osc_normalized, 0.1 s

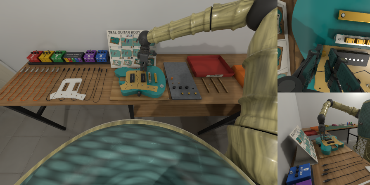R 734 41 100, 0 0 -100, -100 6 0, 17. Base. Head 7 55. Camera 122 8 636, 57 7 -82, 12 -99 0

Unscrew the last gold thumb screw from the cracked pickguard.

[0.001, -0.001, -0.013, 0.000, 0.000, 0.000, 0.70, 0.000, 0.000, 0.000, 0.000, 0.000]
